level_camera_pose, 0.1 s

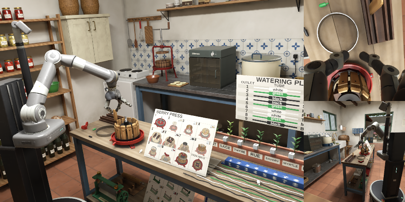R -330 619 1817, -8 97 24, 83 -8 56, 22, tips 0 -24 176, 30 124 157, 0 21 178, -30 124 158. Base. Camera 799, -2 30 95, 100 8 0
R417655704492597524583492556022t500500500i500500500m500500500r500500500 B500500500

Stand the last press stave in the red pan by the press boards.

R415656719484594529577494563021t500501500r500499501
